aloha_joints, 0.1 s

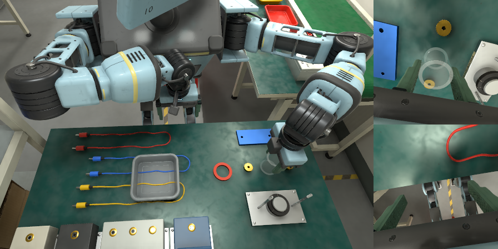R joints 144 6 -93 122 105 -79 115, 305 33 48, 0 1 -100, 0 -100 -1, 110. L joints 141 57 -99 108 100 -91 -42, 506 295 57, 0 -1 -100, 100 -4 0, 51. Torso joints 263. Base. Camera 739 -3 644, -55 8 -83, 11 99 2
[2.468, 0.994, -1.720, 1.887, 1.737, -1.595, -0.731, 0.47, 2.522, 0.103, -1.625, 2.135, 1.838, -1.375, 2.000, 1.00, 0.263, 0.000, 0.000, 0.000]

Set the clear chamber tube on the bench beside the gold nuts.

[2.458, 0.995, -1.722, 1.890, 1.729, -1.587, -0.729, 0.42, 2.522, 0.102, -1.625, 2.135, 1.838, -1.375, 2.000, 1.00, 0.264, 0.000, 0.000, 0.000]
